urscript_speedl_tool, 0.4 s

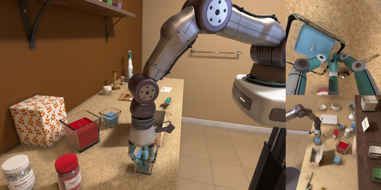R 3 354 374, 1 100 0, -21 0 -98, 7, tips 0 -13 123, 7 4 124, -7 4 124. Camera 425, 1 36 93, 100 -1 0

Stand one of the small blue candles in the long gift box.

speedl(in_tool([0.000, 0.000, 0.000, 0.00, 0.00, 0.00]), a=5)
rq_move(225)
set_thumb([0.000, 0.053, -0.033])
set_index([-0.059, -0.035, -0.057])
set_middle([0.059, -0.035, -0.057])
